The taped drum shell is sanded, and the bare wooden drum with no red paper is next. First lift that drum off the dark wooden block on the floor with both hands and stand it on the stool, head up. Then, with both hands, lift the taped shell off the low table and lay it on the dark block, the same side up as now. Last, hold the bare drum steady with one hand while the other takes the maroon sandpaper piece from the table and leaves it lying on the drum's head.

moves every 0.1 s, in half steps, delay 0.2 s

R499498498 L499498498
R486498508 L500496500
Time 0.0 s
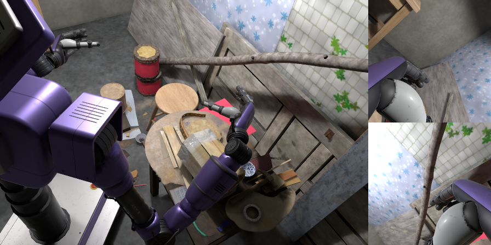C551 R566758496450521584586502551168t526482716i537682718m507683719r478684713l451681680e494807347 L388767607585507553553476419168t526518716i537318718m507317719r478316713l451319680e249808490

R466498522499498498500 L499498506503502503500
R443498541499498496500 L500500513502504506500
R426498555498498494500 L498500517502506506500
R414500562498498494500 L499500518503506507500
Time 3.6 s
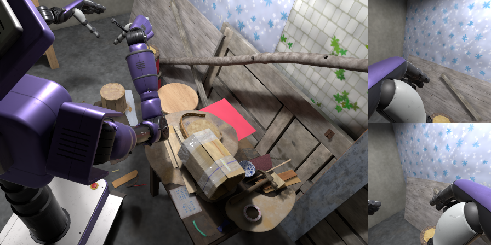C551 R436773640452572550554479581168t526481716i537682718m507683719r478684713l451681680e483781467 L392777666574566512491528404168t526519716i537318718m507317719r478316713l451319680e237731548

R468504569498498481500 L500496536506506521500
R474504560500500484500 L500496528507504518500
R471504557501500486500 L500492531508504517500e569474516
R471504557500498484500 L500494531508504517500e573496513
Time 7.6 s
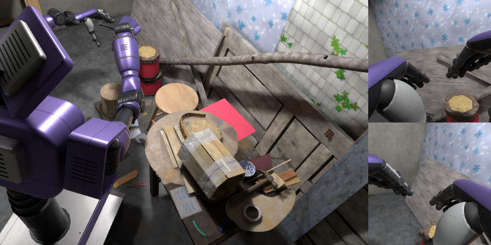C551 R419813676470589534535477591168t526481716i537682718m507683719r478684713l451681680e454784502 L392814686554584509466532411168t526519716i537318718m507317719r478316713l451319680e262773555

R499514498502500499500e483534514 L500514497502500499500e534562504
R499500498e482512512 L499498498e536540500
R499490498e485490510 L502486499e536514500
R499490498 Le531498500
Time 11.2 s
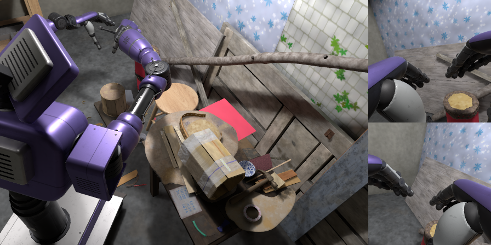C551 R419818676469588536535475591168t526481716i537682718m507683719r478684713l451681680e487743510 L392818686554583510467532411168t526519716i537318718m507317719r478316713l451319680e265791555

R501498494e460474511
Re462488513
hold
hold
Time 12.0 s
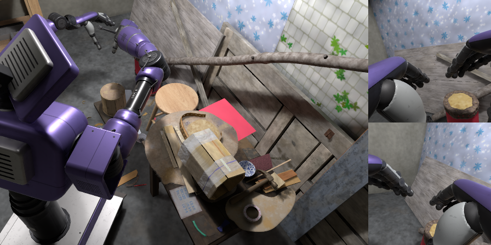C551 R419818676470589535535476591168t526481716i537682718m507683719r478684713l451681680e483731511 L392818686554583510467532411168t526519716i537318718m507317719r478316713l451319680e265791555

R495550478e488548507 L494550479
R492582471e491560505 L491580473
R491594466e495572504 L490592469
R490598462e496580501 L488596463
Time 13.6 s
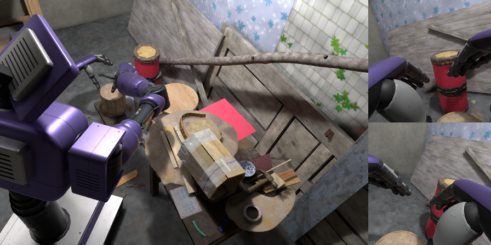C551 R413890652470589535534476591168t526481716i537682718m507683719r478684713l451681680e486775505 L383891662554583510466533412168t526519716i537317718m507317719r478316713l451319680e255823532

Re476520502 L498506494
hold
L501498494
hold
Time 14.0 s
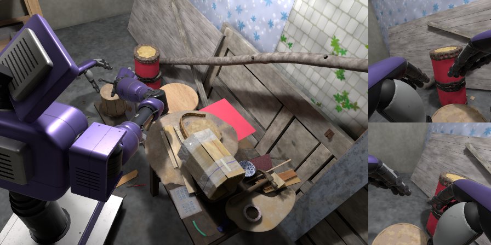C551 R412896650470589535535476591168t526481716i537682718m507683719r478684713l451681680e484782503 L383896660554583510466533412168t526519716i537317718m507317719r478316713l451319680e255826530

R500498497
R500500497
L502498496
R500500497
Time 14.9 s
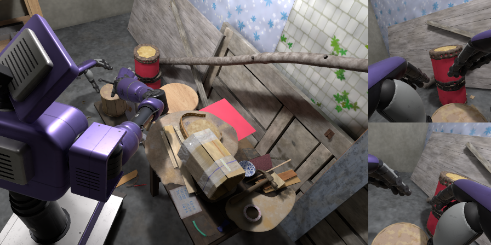C551 R413896650470589535534476591168t526481716i537682718m507683719r478684713l451681680e484782503 L383896660554584510466533412168t526519716i537317718m507317719r478316713l451319680e255826530

R503564475e470560485 L484564474
R503566475e468566482 L484566474500500497500
R499568480e455570482 L491564479
R496572488e438570483 L497564487
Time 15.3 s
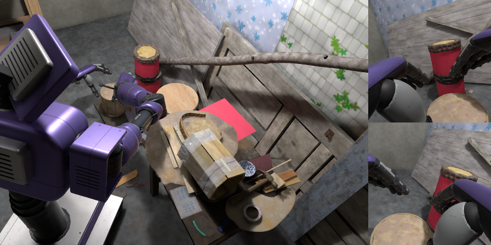C551 R413907646470589534534476591168t526481716i537683718m507683719r478684713l451681680e483788501 L380908657554584510466532412168t526519716i537317718m507317719r478316713l451319680e255827528

R489568499e416566488 L512560493
R483558508e397564490 L524550501
R483546514e387562488 L531544503
R484538513e385564482 L528544500
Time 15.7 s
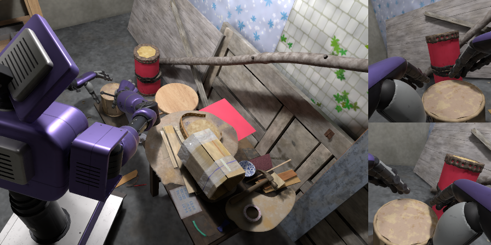C551 R411923645469589533533477592168t526481716i537683718m507683719r478684713l451681680e475799498 L381922655556582510466533412168t526519716i537317718m507317719r478316713l451319680e260829528

R484534505e386560479 L523536497
R486520496i500496502e415542484 L515520493
R492508491i500494502e443526490 L507508492i500504501
Ri501491503e451518493 Li500505502
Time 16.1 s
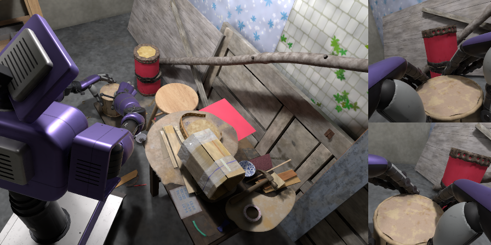C551 R409931649469589533533478592168t526480716i536688716m507683719r478684713l451681680e458808496 L386930657556582509466533412168t526519716i537314717m507317719r478316713l451319680e278831526

Ri501494502m500494500r500494500l500496502 Lm500506500r500506500l500504502
Ri501496501m500488500r500488500l500491505 Li500503501m500512500r500512500l500509505
Rm500488500r500488500 Lm500512500r500512500
Rm500488500r500488500 Lm500512500r500512500
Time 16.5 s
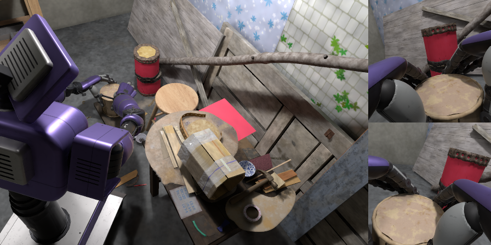C551 R409931649470589535535476590168t526477715i536686717m507677719r478678713l451677682e457810495 L387931657555583510466533412168t526520716i537314717m507323719r478322713l451323682e279832525

Rm500488500r500488500l501491504 Lm500512500r500512500l501509504
Rm500488500r500488500l501490504 Lm500512500r500512500l501510504
Rm500488500r500488500l501490504 Lm500512500r500512500l501510504
Rt500506502m500501500r500506500l500503499 Lt500496501i499509503m500499500r500496500l500499499
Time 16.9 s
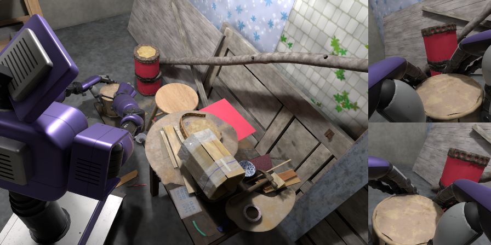C551 R409931649470589535535476590168t526476714i536685717m507663719r478663713l451668687e457810495 L387931657555583510466533412168t526520716i537314717m507337719r478337713l451332687e279832525

Rt500517505i500491503m500501500 Lt500485504i499514504m500501500r500493500
Rt501529507i500486504m500499500 Lt500474506i499518505m500503500
Rt501536508i500482505m500494500l500502499 Lt501467507i499521505m500507500
Rt501533507
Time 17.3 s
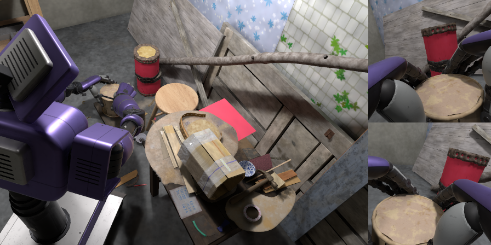C551 R409931649470589536536476590166t526479715i536684717m507658719r478667713l452668687e457810495 L387931657555583510466533412164t525519716i537317718m507340719r478336713l452334687e279831526

Lt503467506i499524504m500510499r500503500l500502502
Lt503468506i499523504
hold
R492496493 L502486493
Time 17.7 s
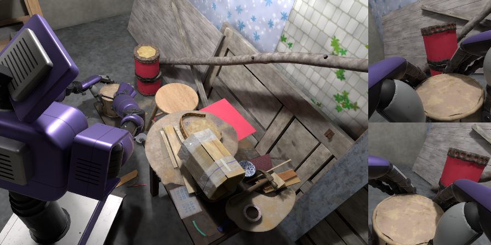C551 R409931649470589536536476590162t525481716i536685717m507654719r478667713l452668686e457810495 L386931657554584508465532412159t525516717i537320718m507342719r478338713l452335688e279830527

R493478498 L503468495
R495458504e495496504 L506446498
R495438509e503494503 L510426502t505469506i500517504m501506500
R493434511t509530507 L515418503t508470506i500517503m501508500r500503500l500502501
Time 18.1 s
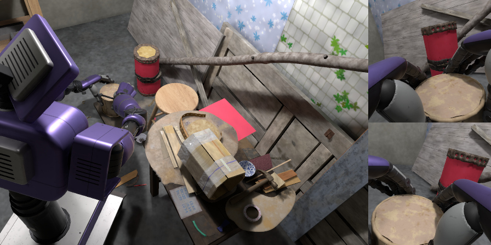C551 R410929649471589536536476590159t521482716i536680719m507654719r478667713l452668686e460810495 L386930657553584508465531411153t522514717i536324719m506345719r478338713l452336688e277830528

R493442511t513527507i499490503 L516420500t510474504e489486512
R489454506 L513436494e497492505
R488474502 L514458489t511475504i500516502m501508499
R488490502
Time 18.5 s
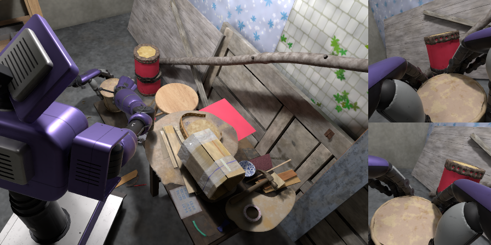C551 R411915652471589536534475591152t521487717i536678720m507654719r478667713l452669686e471805496 L386916661553584510466532412144t521507719i536327719m506346719r478341713l452338689e266824533

Rt510521504i500488503 Lt504475504i501517503m501507500
hold
R484486500 L519470479
R484466500 L521450481
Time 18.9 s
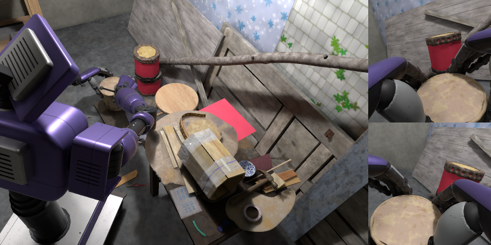C551 R411915652470588536534474591149t522489718i534675720m507654719r478667713l452669686e472804496 L386916661553584509467531411143t521506719i535328719m505346719r478341713l452338689e266824533

R487444500 L523430481502502499500
R492422499494498502500t510523505i501492502e513454523 L527408483t508475504m502506499
R493410501e521440526 L529398485502502499500
R494402502493496503500t504524505i502493502e524434527 L527390486500500497500
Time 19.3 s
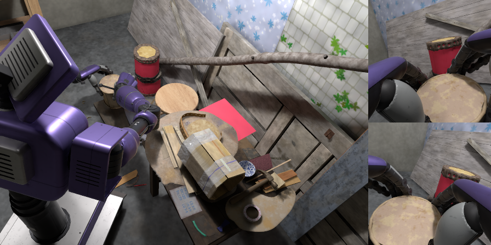C551 R412904652471588537535474590149t522489718i534674721m507654719r478667713l452669686e479800496 L387905661553584510467531411143t519506719i535328719m505346719r478341713l452338689e262824533

R494396499e523430525 L529386485499502498500
R496390501493496503500e520426525 L530382486499502498500t510475504
R497384503e517424525 L530376489t506476504
R496388501e513424523 L528380487
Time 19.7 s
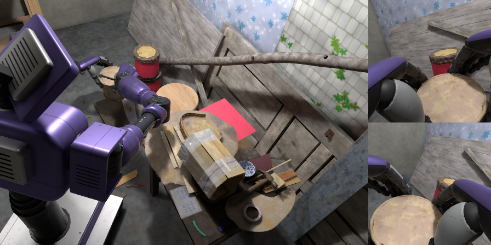C551 R415882652469588536535475590146t518493718i534676720m507654719r478667713l452669686e491786498 L389883662551585510469530410142t520505719i535328719m506346719r478341713l452338689e258823533

R496390501493496501500e509426521 L528382487499504498500
R500388500e509426518 L533378486
R504384499494496502500e511424514 L536378484499504498500
R511388494494494502500e515428509 L543380480
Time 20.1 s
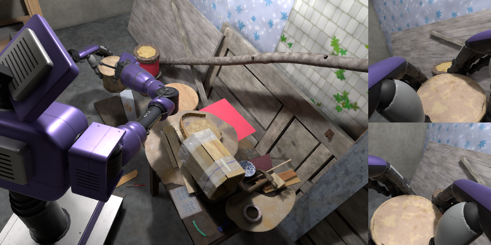C551 R417859652468588534534477591146t517493718i534676720m507654719r478667713l452669686e501770500 L392859661551585510470529409142t519505719i535328719m505345719r478341713l452338689e257818537

R520392489e518430503 L550384475500504500500
R527398483493496501500e523434497 L560388469500502500500
R536402478493496501500e528438490 L569392465500502500500
R547410472494496502500e534444485 L578402460500504500500
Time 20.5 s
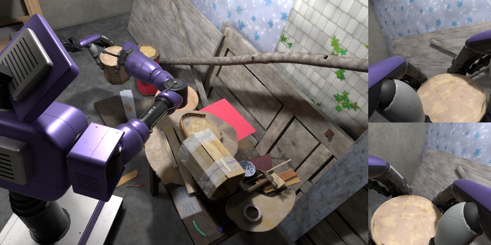C551 R423839650467588533533478592146t517493718i534676720m507654719r478667713l452669686e508758498 L398839659551586509470527408142t519505719i535328719m505345719r478341713l452338689e259813541

R555420469494496502500e538450477 L586410454500504500500
R562432463494494502500e541458472 L592422449
R570440459494496502500e542464466 L600432445501502502500e579472516
R573454454493496501500e541472462 L606444440e584476512
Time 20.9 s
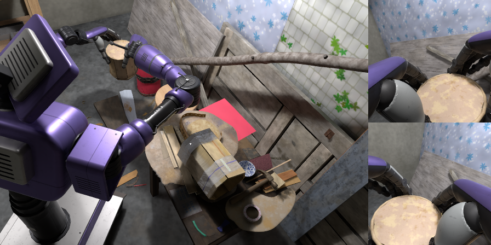C551 R440820643465588531532480593146t517493719i534677720m507654719r478667713l452669686e525744487 L414820651550586508471525408142t519504719i535328719m505345719r478341713l452338689e272806547

R578462453493496501500e541476459 L607454439e588482504
R576474451e540482457 L609466438502504499500e590488497
R578482450494496502500e539488456 L611474436502502499500e589488492
R579488449e534492457 L609478435502502499500
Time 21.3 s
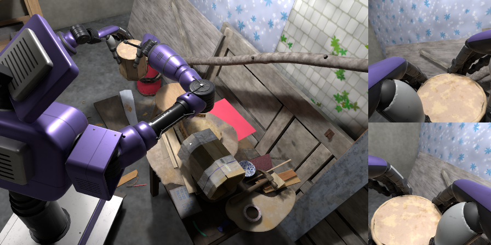C551 R457813634464588529532482593145t517493719i534677720m507654719r478667713l452669686e536739477 L431813642548587507471524407142t519505719i535328719m505345719r478341713l452338689e284802548

R579492449e532494456 L609482435502502499500
R578494447494496499500e529494456 L609484435
R579494449e526496459 L610486432502502499500e587482484
R578494450496494501500e524496460 L610486432e572456501
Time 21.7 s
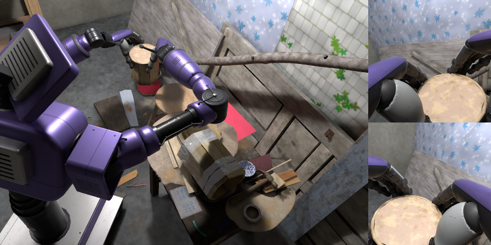C551 R478812622463588528531483594145t517494719i533677720m507654719r478667713l452669686e548737461 L452812630547588506472522407142t519505719i535328719m505345719r478341713l452338689e301800547

R578494450496494501500e520498461 L610484432503502497500e560430513
R578492450e518500462 L608482433503502497500e561414515
R577492448494496499500e515502465 L608482433502502499500e569410509
R577494448e513506469 L608484433e575408501
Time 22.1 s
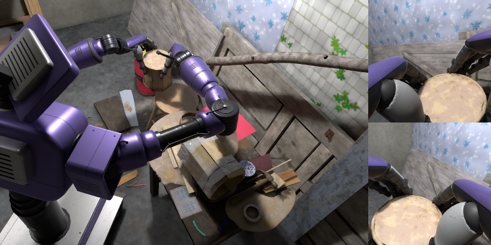C551 R502812610461588527530485594145t517494719i533678720m507654719r478667713l452669686e559736440 L476812617546588506473521406142t519505719i534328719m505345719r478341713l452338689e318786548

R575496450e512508470 L607486435e582410490
R573502451496496501500e508512475 L605492436502502499500e588416475
R569514455 L601504437e592424464
R546534468 L576522451e575450465
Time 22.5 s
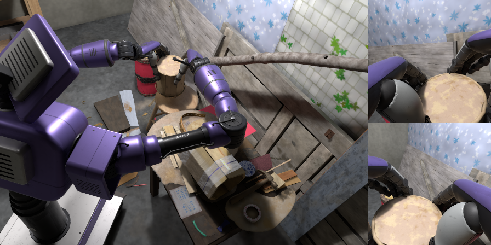C551 R523813598460588525529486595145t517494719i532678719m507654719r478667713l452669686e564737426 L497813606546589505473519406142t519505719i534328719m505345719r478341713l452338689e333766547

R515546483 L545536469e549492471
R492534496 L521524481e528514480
L514502486
hold
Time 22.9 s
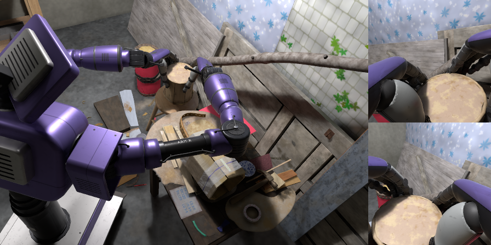C551 R532822593459588525529487595145t517495719i533678719m507654719r478667713l452669686e565741421 L506822601545589505473519406142t519505719i535328719m505346719r478341713l452338689e342760543

L511484486
hold
R480506501494496499500 L511498486500502497500
R478508502494496499500t509523504i503484504m500494499r500495500l500496502 L510500487499502498500
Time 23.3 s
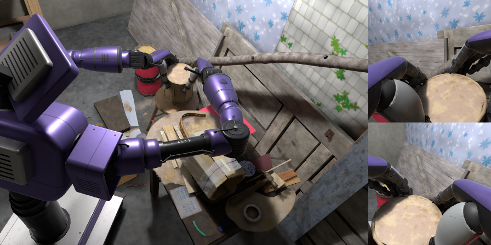C551 R532822593460588525529487595145t517495719i533678719m507654719r478667713l452669686e565741421 L506822601545589506473520406142t519505719i535328719m505346719r478341713l452338689e342760543

R478510502494496499500 L510502487499502498500
R478512502493498501500 L510504487499502498500
R478508502494498499500 L511500486
L513492487502504499500
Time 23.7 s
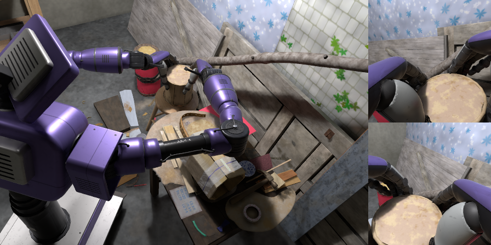C551 R532825593459589522529490595143t517496719i533676720m507653719r478663713l452665688e565741422 L506824600545589503474517405142t519505719i535328719m505346719r478341713l452338689e342761543

hold
L513492484502502499500
hold
Rt508519504i502487503m500496500 Lt506479503i501515502
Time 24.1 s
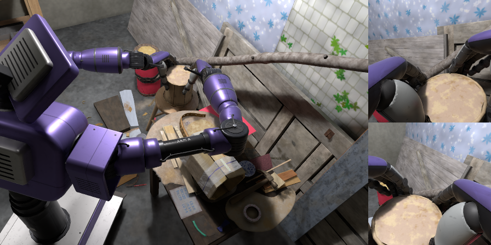C551 R532825593460589522529490595142t517496719i534676720m507653719r478662713l452665688e564741423 L506825601545589503473517405142t519505719i535328719m505346719r478341713l452338689e342762543

R486502499t503509502i501494502m500498500 L508492488t503491502i501507501m501503500
R493502498t500499500i500501500m500501500 L501492489t500501500i500499500m500499500
R496502498t500499500i500501500m500502500r500502500l500502499 L500492490t500501500i500498500m500498500r500498500l500498499
Rt500498500i500501500m500503500r500504500l500503499 Lt500502500i500499501m500497500r500496500l500497499
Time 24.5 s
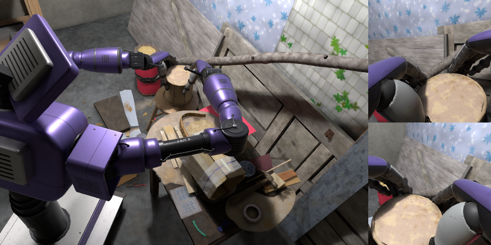C551 R532825593459589521529490595145t518494719i534679719m507653719r478662713l452665688e564742423 L505825600545589503473516405143t520506719i535327719m505345719r478341713l452338689e341762543

Rt500498500m500504500r500505500l500504498 Lt500503499i500499501m500497500r500495500l500496498
R495498497t504494499i501502500m500515500r500513500l499512494 Lt503506498i501496500m501486500r500487500l500491496
Rt508491498i503502499m500523500r500513500l499514493 L500494497t506509498i502499500m502480499r500479500l500488494
Rt510490498i503502500m500523500r500511500 Li503499500m502476500l499483492
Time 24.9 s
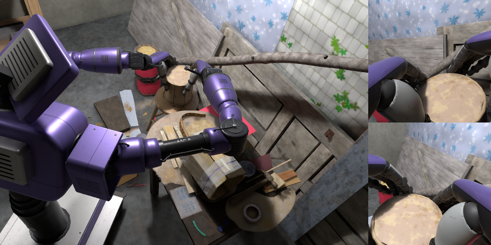C551 R532826593459589520528491596152t517491718i534680719m507657719r478667713l452668687e564742424 L506825600546589503473517405151t519509718i534322719m505341719r478337713l452336688e341762543

Rt505494499i504501500r500508500 Lt504505499i503497499m501486500r500490500l499489495
Ri503504499 Li501500501m500495501l499492496
Ri500501500 Li500498500
R499496498 Lt501501500
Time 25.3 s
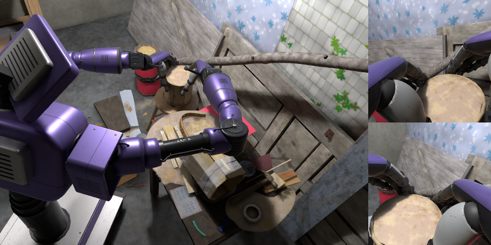C551 R531826592459589520528491596168t527481716i538683718m507682719r478682713l451681680e564742424 L506824599546589503473517405168t525518716i537319718m507316719r478316713l452321681e341762543

hold
hold
hold
hold
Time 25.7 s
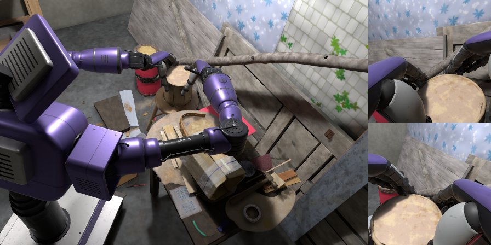C551 R531826592459589520528491596168t526482716i537683718m507683719r478684713l451681680e564742424 L506824600546589503473517405168t526519716i537317718m507317719r478316713l451319680e341762543

hold
hold
hold
L496498498
R496496498
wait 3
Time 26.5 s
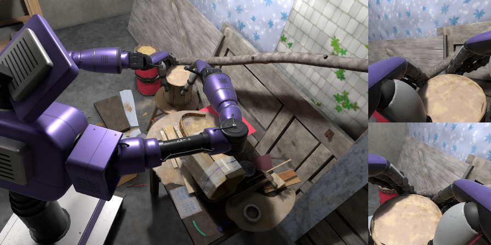C551 R531825592459589520528491596168t526482716i537683718m507683719r478684713l451681680e564741424 L505824600546589503473517405168t526519716i537317718m507317719r478316713l451319680e340762544

hold
hold
hold
hold
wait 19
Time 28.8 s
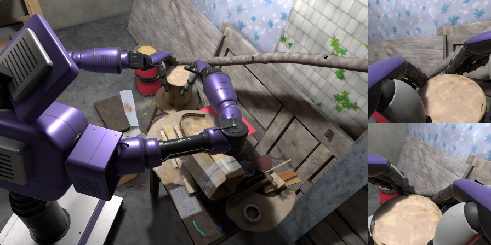C551 R531825592459589520528491596168t526482716i537683718m507683719r478684713l451681680e564741424 L505824600546589503473517405168t526519716i537317718m507317719r478316713l451319680e340762544

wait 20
R500494497 L496494498
R508476491 L483476498
R517452483 L468452498e477486519
R527424470500502500500 L455428495e461468529
R532412456498504501500t500510501i500492501m500495500r500496500l500497501 L450420492496502501500t500496501i500508501m500504500r500505500l500503502e457440532
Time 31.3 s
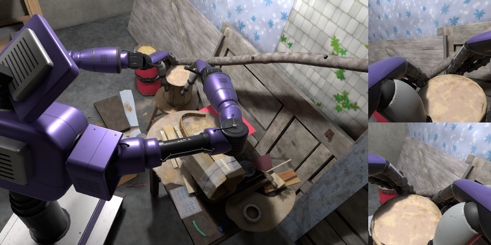C551 R532824592459589520528491596168t526482716i537683718m507683719r478684713l451681680e565741423 L504823600546589503473517405168t526519716i537318718m507317719r478316713l451319680e339762545

R531418436498510507500t500518501i500484501m500487500r500488500l501492504 L459432481491504502500t500489501i500516501m500512500r500512500l500509505e466446525
R527430419498518510500t500516501i500485501m500487500 L473450470487504503500t500489501i500514501m500512500e480470514
R527444406496522511500t500514500i500488500m500487500r500488500 L486468460484504503500t500487500i500512500m500512500r500511500l500509505e494488505
R525448403494522512500t500514500i500488500m500487500r500488500l500498501 L493470459484502500500t500488500i500511500m500512500r500511500l500510504e497480503
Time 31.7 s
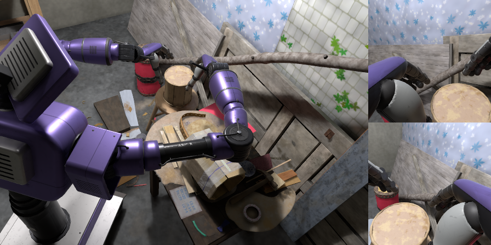C551 R539805581459588523535492593150t526496717i537670719m507674719r478675713l451675683e568736405 L494806597548588502474517405157t527511718i537331720m507325719r478324713l451325683e326750553

R520446401493520513500t500514500i500488500m500487500r500488500l500498501 L493466459486502499500t500487500i500511500m500512500r500511500l500508504e495468504
R520446401493520513500t500515500i500488500m500488500r500488500l500498501 L492468458486502499500t500487500i500511500m500512500r500511500e495478504
R523450402493518513500t500512500i500488500m500488500r500488500l500498501 L490474459486502499500t500488500i500511500m500512500r500511500l501509503e494494502
R522450403490518513500t500510500i500488500m500488500r500488500l500497501 L492474458486504499500t500488500i500511500m500512500r500511500l501516503e494500502
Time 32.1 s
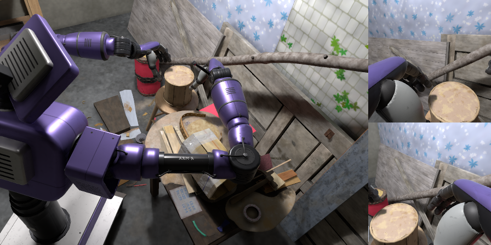C551 R544793560458585532554495584117t526512717i537655719m507657719r478660713l451672685e568737380 L492799588549587493474507404127t527495718i537344720m507340719r478338713l451336688e323743555

R522448403491518515500t500509500i500488500m500488500r500488500l500497502 L493470457487502497500t500489500i500511500m500512500r500511500l500518502e494486502
R522448403493520513500t500509500i500488500m500488500r500488500l500496502 L493472457487502497500t500490500i500512500m500512500r500512500l500513500e494474502
R523448402492520512500t500508500i500488500m500488500r500488500l500490504 L492472458486502499500t500490500i500512500m500512500r500512500l500511500e494482502
R520448401490518513500t500507500i500488500m500488500r500488500l500495502 L492472458486502499500t500491500i500512500m500512500r500512500l500512500e494498502
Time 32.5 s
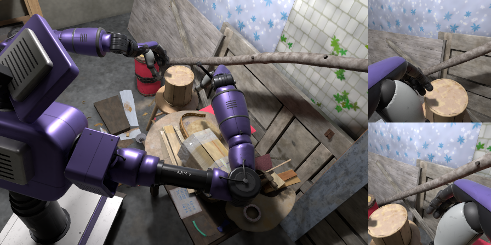C551 R549781539458582539570501572088t526526717i537639719m507642719r478645713l451668686e564740359 L491794579552584485473499404097t527480718i537359720m507356719r478352713l452355691e320738556

R522452400490518516500t500507500i500489500m500489500r500488500l500493503 L495476455486502499500t500491500i500513500m500512500r500512500l500513500
R525456400490520516500t500507500i500495500m500490500r500488500l500488502 L497478451485502497500t500491500i500506500m500512500r500512500l500505500
R524456399491520515500t500507500i500497500m500496500r500495500l501482502 L500478449485502497500t500491500i500505500m500505500r500505500l500505500
R522458397491520515500t500498500i500498500m500501500r500496500l500484500e483516470 L500482446483502495500t500502500m500501500r500506500
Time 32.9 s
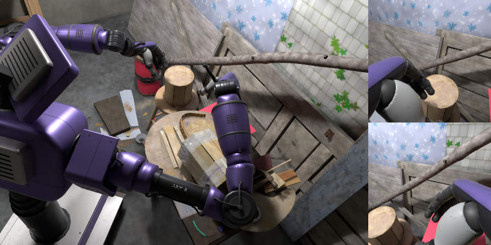C551 R554771521459579545581509559067t526534717i537626720m507629719r478631713l451661689e559744346 L490789571553581477473491404073t527470718i537373720m507369719r478366713l452368691e319736557

R525464395490522516500t500507499i500493499m500498500l500483500e487518477 L503482443482504497500t500496499i500505499m500502499
R525468395488522517500t500502500i500499500m500498500l500498500e489510480 L503486441482504497500t500498500i500501500m500503500
R525470395488522517500i500502500l500494500e489504483 L505488439481502495500t500495500i500499500e504524499
R525474395487522518500t500502500i500501500m500499500l500492500e492502486 L507492438481502495500t500496500
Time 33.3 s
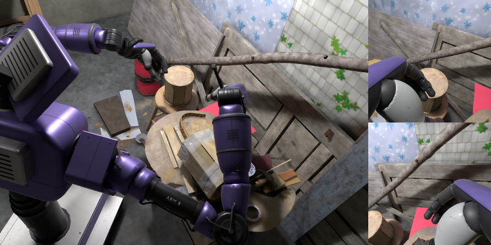C551 R559762498460576551589519540058t526538717i537621719m507625719r478624713l452639691e552750332 L490784558556576467472480406062t526465717i537378719m507375719r478375713l452373691e318737557

R527476393487522518500t500500501i500502500m500500501e493504488 L510490436479502494500t500494499i500503499m500502499
R527480393487522518500l500494500e493500488 L510492433478502495500t500498500i500499500m500499500e506518498
R527486393485524520500t500499500e493496488 L513500430478502495500i500499500m500499500e506490498
R529488392486524521500e494494489 L515496426478502495500e503472497
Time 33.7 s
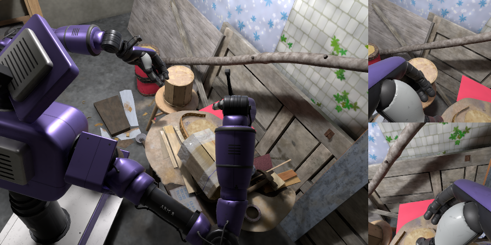C551 R565756475462574555592533519053t527542717i537621719m507622719r478623713l452629691e546755322 L492782544559568456470468410054t527459717i537378719m507378719r478376713l452373691e318741557

R529490389486524521500m500500499e494492489 L514496425478502495500e503470497
R527494391485524520500e494490489 L515502426478502495500e507492497
R529498392485524520500e495486491 L517504425477502493500e512526496
R529498392486524521500e495484491 L516504421477502493500e516544495
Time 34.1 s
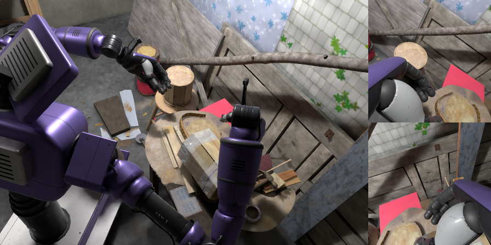C551 R571754452464572559588547497055t527541717i537623719m507622720r478623713l452627691e539758314 L495781528561557445468454417055t527459717i537377719m507377719r478376713l452373691e319734557

R530500391486524521500e495480491 L518506421477500493500e516524495
R529500392486526521500e495478491 L520506422477500493500e518518493
R527498396485524520500 L517504425478502495500e515536493
R523498402487524518500e488450479 L516506428478502495500e517550492
